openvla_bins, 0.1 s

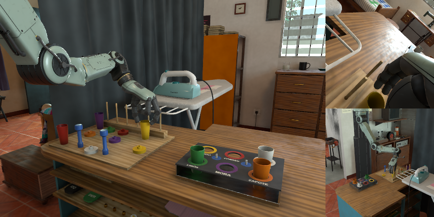R -73 45 919, 1 97 23, 95 6 -31, 49, tips 19 22 149, 31 90 150, 8 90 150, -13 49 79. Base. Camera 349, -1 -97 -23

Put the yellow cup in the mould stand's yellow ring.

128 131 129 128 128 128 92 128 129 128 128 127 128 128 127 128 128 128 128 128 128 128
